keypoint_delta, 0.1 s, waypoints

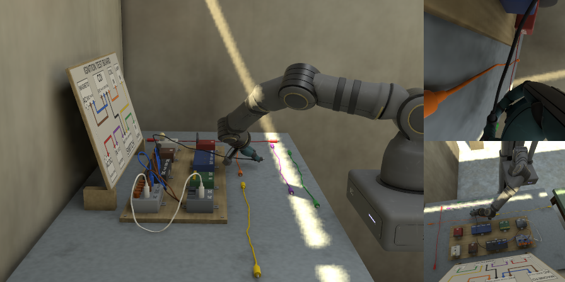R 154 445 1463, 74 64 20, -26 0 96, 3, tips 15 27 90, 16 48 92, 6 38 53. Base. Camera 470, 0 26 97, 100 -1 0

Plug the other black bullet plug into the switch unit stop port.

R500485500499500504501500496t502515492i503486490m500500500 B500501500
